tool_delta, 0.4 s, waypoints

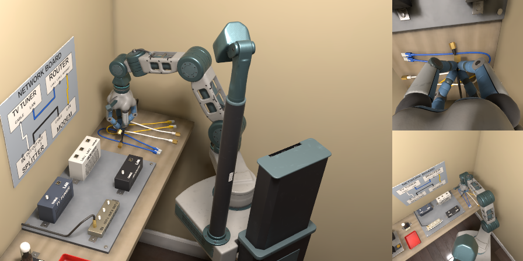R -202 1232 1624, -1 100 -1, -40 1 92, 8, tips 0 -14 157, 14 0 157, 0 13 156, -13 0 156. Base. Camera 1312, 4 61 79, 100 -7 0

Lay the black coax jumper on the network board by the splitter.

R490516489472476499492t500500501i500500500m500488493r513500493 B500500500
